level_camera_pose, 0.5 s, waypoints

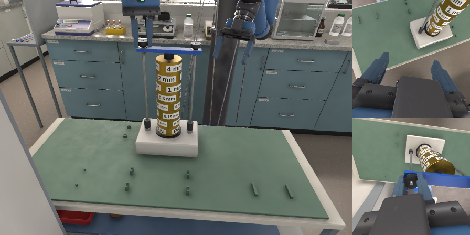R -91 177 646, 0 100 0, 97 0 23, 26. L 192 255 765, -31 82 -48, -84 0 54, 94. Base. Camera 547, 1 56 83, 100 -2 0
R477544411500600500597500523026 L548564441469582452416500554094 B500500500

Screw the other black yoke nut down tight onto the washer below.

R477544411500600500600500503039
